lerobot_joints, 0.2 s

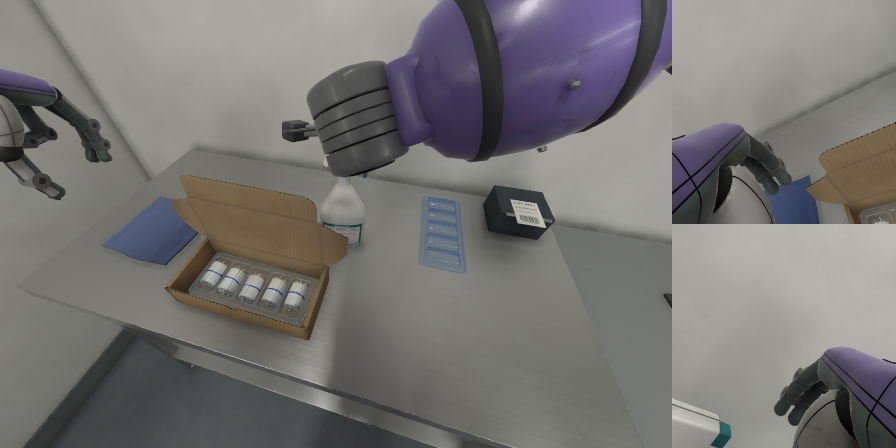R joints 145 23 -113 121 47 -106 119, 543 -96 299, 47 -28 -84, 76 -36 54, 44, tips 15 18 125, 23 76 125, 6 76 125, -10 40 66. L joints 18 98 34 126 87 -77 42, 430 321 320, 0 0 -100, -100 0 0, 59, tips 15 -9 124, 23 -83 125, 6 -84 125, -10 -40 66. Torso joints 416. Base. Head 0 47. Camera 171 0 497, 68 0 -73, 0 -100 0
{"right_j1.pos": 144.5, "right_j2.pos": 22.7, "right_j3.pos": -112.7, "right_j4.pos": 121.0, "right_j5.pos": 46.9, "right_j6.pos": -106.3, "right_j7.pos": 118.5, "right_grip.pos": 46, "right_thumb_x.pos": 15.1, "right_thumb_y.pos": 17.6, "right_thumb_z.pos": 124.6, "right_index_x.pos": 23.3, "right_index_y.pos": 76.4, "right_index_z.pos": 125.3, "right_middle_x.pos": 5.9, "right_middle_y.pos": 76.1, "right_middle_z.pos": 124.9, "right_ring_x.pos": -9.8, "right_ring_y.pos": 40.3, "right_ring_z.pos": 66.0, "left_j1.pos": 17.5, "left_j2.pos": 97.6, "left_j3.pos": 34.3, "left_j4.pos": 126.2, "left_j5.pos": 86.7, "left_j6.pos": -76.6, "left_j7.pos": 41.5, "left_grip.pos": 62, "left_thumb_x.pos": 15.3, "left_thumb_y.pos": -9.4, "left_thumb_z.pos": 124.2, "left_index_x.pos": 23.2, "left_index_y.pos": -83.5, "left_index_z.pos": 125.3, "left_middle_x.pos": 6.4, "left_middle_y.pos": -83.7, "left_middle_z.pos": 125.5, "left_ring_x.pos": -9.9, "left_ring_y.pos": -40.3, "left_ring_z.pos": 65.6, "t1.pos": 416.4, "forward.pos": 0.0, "left.pos": 0.0, "turn_left.pos": 0.0, "pan.pos": 0.1, "tilt.pos": 46.9}

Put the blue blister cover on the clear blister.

{"right_j1.pos": 144.6, "right_j2.pos": 25.9, "right_j3.pos": -113.5, "right_j4.pos": 118.6, "right_j5.pos": 48.2, "right_j6.pos": -106.9, "right_j7.pos": 123.6, "right_grip.pos": 46, "right_thumb_x.pos": 15.0, "right_thumb_y.pos": 17.7, "right_thumb_z.pos": 124.6, "right_index_x.pos": 23.3, "right_index_y.pos": 76.6, "right_index_z.pos": 125.4, "right_middle_x.pos": 5.9, "right_middle_y.pos": 75.4, "right_middle_z.pos": 124.9, "right_ring_x.pos": -9.8, "right_ring_y.pos": 40.3, "right_ring_z.pos": 66.1, "left_j1.pos": 17.6, "left_j2.pos": 97.5, "left_j3.pos": 34.3, "left_j4.pos": 126.2, "left_j5.pos": 86.7, "left_j6.pos": -76.7, "left_j7.pos": 41.4, "left_grip.pos": 62, "left_thumb_x.pos": 15.0, "left_thumb_y.pos": -9.9, "left_thumb_z.pos": 124.2, "left_index_x.pos": 23.2, "left_index_y.pos": -83.6, "left_index_z.pos": 125.3, "left_middle_x.pos": 6.4, "left_middle_y.pos": -83.6, "left_middle_z.pos": 125.5, "left_ring_x.pos": -9.9, "left_ring_y.pos": -40.3, "left_ring_z.pos": 65.7, "t1.pos": 416.6, "forward.pos": 0.0, "left.pos": 0.0, "turn_left.pos": 0.0, "pan.pos": 0.1, "tilt.pos": 46.9}
